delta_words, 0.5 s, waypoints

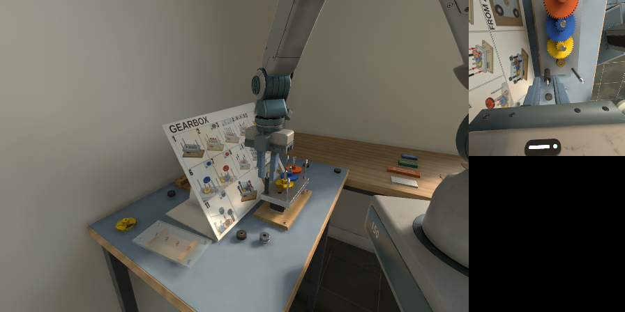R 82 256 512, 0 100 0, 82 0 -57, 22. Base. Camera 1231, -1 37 93, 100 1 0

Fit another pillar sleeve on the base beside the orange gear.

R left 32 up 98 away 34 open 9
